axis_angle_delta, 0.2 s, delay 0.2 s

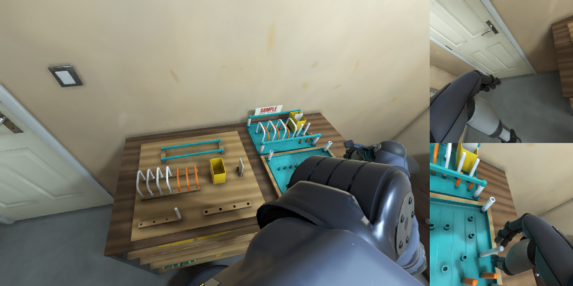R 58 -780 126, -2 1 -100, 43 -90 -1, 20, tips 15 29 125, 23 64 125, 7 64 125, -10 40 66, -21 39 59. L 392 317 430, 0 0 -100, -100 0 0, 96, tips 15 12 123, 21 -106 124, 4 -106 125, -13 -107 122, -28 -104 102. Base. Head -41 49. Camera 109 -52 758, 50 -44 -75, -66 -75 0

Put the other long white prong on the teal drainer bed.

right position: 2.7 1.4 3.5; rotation: -0.08 -0.01 1.00 1.5; gripper: 2.0; thumb: 0.0 -0.1 0.0; index: 0.0 0.0 0.0; middle: 0.0 0.0 0.0; ring: 0.0 0.0 0.0; little: -0.1 0.0 -0.1
left position: 0.0 0.0 0.0
base: 0.0 0.0 0.0
